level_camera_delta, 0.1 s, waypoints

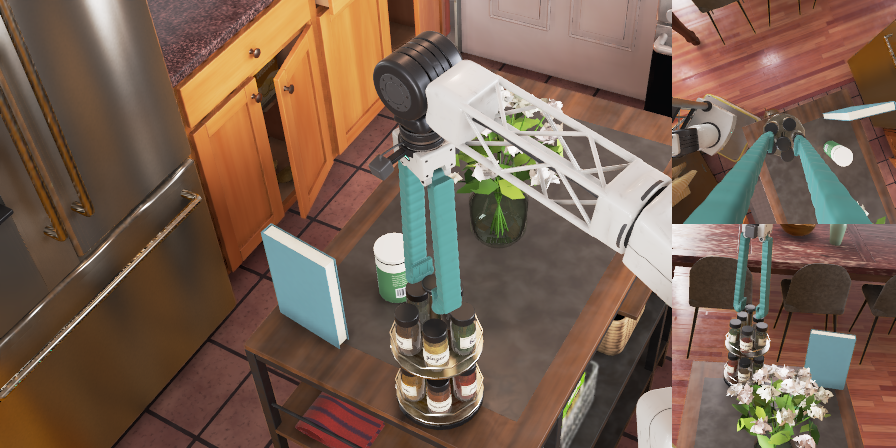R 24 1143 994, 0 100 0, -49 0 87, 53. Camera 1450, -8 70 71, 99 11 0

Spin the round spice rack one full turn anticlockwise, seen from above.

R500500500500500500461
